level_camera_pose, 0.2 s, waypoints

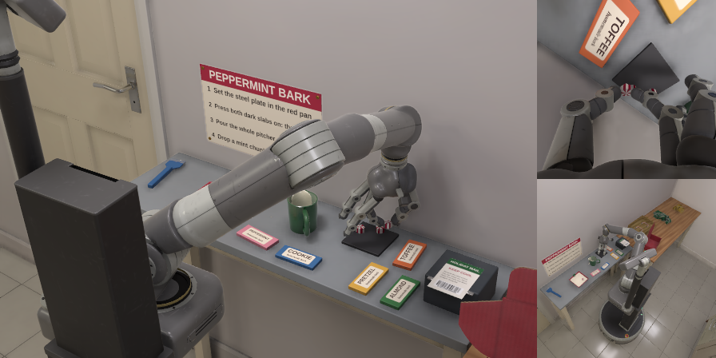R 240 989 1454, -1 98 18, -100 0 -9, 15, tips 0 -21 176, 30 102 172, 0 18 178, -30 102 172. Camera 1049, -2 51 86, 100 5 0
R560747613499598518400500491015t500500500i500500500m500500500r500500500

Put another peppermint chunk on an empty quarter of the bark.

R553738617501598518400500504000t500506498i500494503m500490496r500493504
